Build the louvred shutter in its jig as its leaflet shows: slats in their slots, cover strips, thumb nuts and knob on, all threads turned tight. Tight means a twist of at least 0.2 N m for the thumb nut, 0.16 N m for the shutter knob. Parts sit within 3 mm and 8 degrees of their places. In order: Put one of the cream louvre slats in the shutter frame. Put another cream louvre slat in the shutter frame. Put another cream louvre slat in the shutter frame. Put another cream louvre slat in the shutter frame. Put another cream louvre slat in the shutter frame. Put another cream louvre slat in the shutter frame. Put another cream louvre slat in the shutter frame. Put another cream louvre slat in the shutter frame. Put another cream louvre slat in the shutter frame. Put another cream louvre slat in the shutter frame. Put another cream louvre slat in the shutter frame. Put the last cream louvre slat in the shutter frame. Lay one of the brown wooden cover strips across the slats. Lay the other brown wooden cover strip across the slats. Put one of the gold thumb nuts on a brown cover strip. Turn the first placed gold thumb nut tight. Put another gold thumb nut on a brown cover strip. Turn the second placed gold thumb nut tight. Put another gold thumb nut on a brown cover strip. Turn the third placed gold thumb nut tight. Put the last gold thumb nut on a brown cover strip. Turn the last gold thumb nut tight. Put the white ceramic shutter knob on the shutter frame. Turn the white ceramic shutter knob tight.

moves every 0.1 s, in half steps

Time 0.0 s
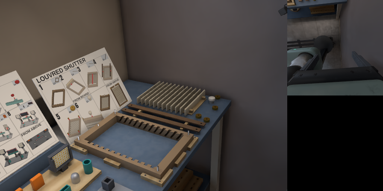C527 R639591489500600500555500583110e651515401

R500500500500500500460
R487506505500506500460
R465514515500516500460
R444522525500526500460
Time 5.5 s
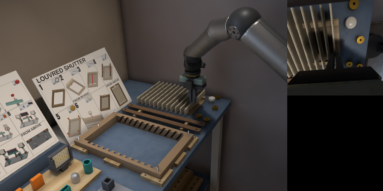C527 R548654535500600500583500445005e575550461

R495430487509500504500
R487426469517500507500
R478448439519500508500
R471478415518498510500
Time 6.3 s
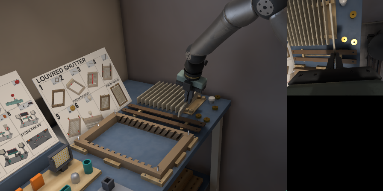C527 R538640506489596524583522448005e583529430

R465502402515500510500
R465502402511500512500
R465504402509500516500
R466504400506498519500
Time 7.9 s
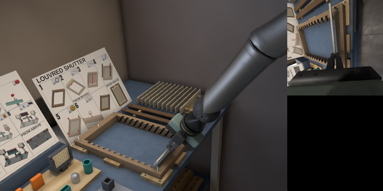C527 R514647442456582538568557454005e586528387

hold
R493512500
R484526502498498499500
R484528506496496499500
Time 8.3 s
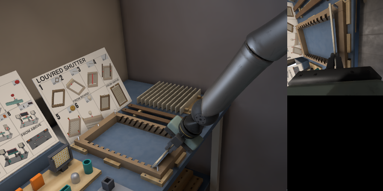C527 R513650442456582537568557454005e583530389

R489520509493494503500
R493512507494494505500
R497508505495496504500
hold
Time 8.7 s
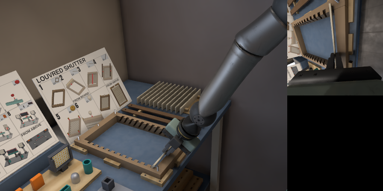C527 R511653444453582532568557455005e581529400

R500500500
hold
hold
R499498502500500500510
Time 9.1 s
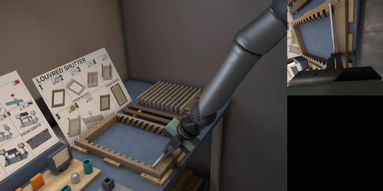C527 R511653444453582532568557454005e581529400

R497498501500500500508
R499498502
R502496501
R516478498498500496500
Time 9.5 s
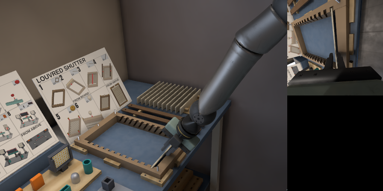C527 R511652444453583532569556454013e581528400

R529462503497500491500
R535468541497500486500
R533484583495500482500
R532494606495502479500
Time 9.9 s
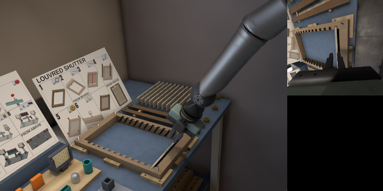C527 R519646456463588529574547452013e588524405

R530498605496502481500
R529500604495500482500
R528500608495500482500
R529500607494502481500
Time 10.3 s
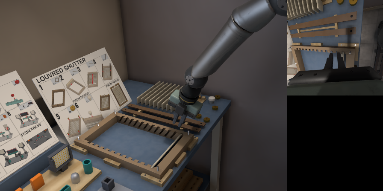C527 R525646480476594526580534451013e586526419

R529500604492502483500
R530500605488502485500
R529500604485502487500
R526500605485502487500
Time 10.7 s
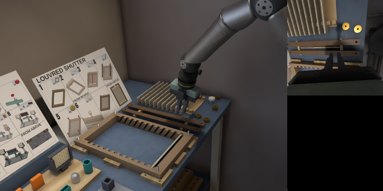C527 R532646503487598516582519447013e582531434

R527500603485500487500
R527500603482500488500
R528500601483502489500
R528508591488502489500
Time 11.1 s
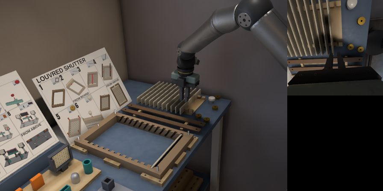C527 R538646525497600504583505445013e578542452

R529514578491500492500
R528520562493500496500
R522522546
R512516525
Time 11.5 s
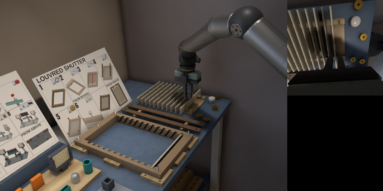C527 R543650538500600499583499444013e577551464

hold
hold
hold
R500514500
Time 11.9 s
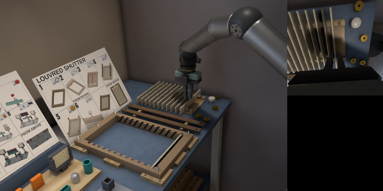C527 R543651538500600500583500444013e578552464

R500528500
R499530502501500498500
R500524500
R500514500
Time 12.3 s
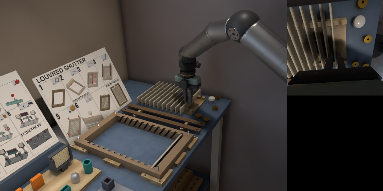C527 R543657538501600500583500444013e576554466

hold
R500500500
R500500500500500500487
hold
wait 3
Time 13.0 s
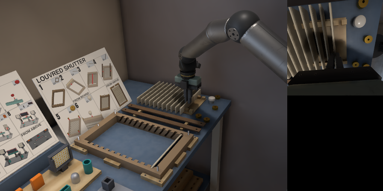C527 R543657538501600500583500444005e576555466

hold
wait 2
R500476500
R499452497503500502500
R495430489511500505500
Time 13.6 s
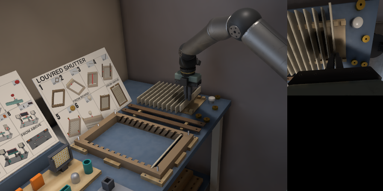C527 R543652538500600501583501444005e577552464

R488422475516498508500
R478442444519498508500
R471474418519500508500
R466496404517500507500
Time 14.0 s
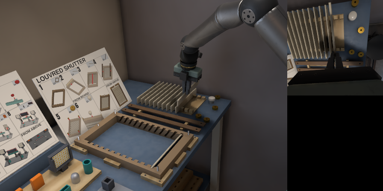C527 R539640526493599515583514446005e581538449

R467502403517500507500
R467504403517500507500
R467504403516498508500
R467504403513498509500
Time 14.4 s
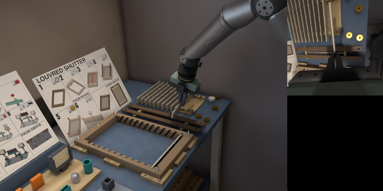C527 R531641505487595528582526449005e582530431

R465504402511500512500
R464504400508500517500
R464502400505500521500
R464502400505500521500
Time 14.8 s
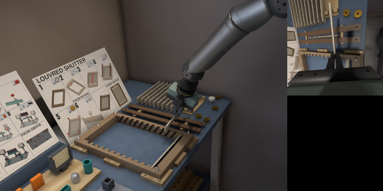C527 R523641483476591534578539451005e585526416

R463504398505498521500
R463504398504498522500
R464506403503500521500
R467512413503500517500
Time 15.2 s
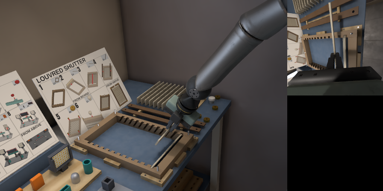C527 R515642461461585537571553453005e586525402

R471518425502498511500
R475522444501498506500
R481522460501500503500
R490514476
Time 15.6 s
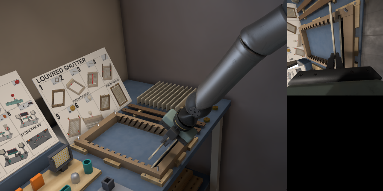C527 R510647447456582538568557455005e583529392

R497506491
R499502497
hold
hold
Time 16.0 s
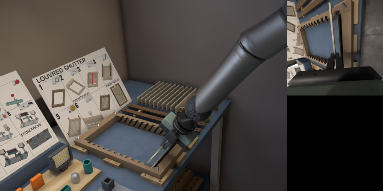C527 R509647446456582538568558454005e582530390

hold
R487514501
R478526504498500499500
R478530507497498501500
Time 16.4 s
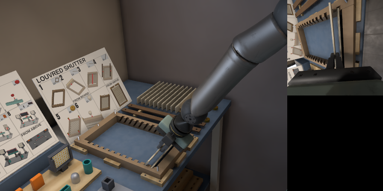C527 R506651447457582537568557454005e579532391

R486524510495496504500
R486524510492494504500
R486524510493494503500
R489520509
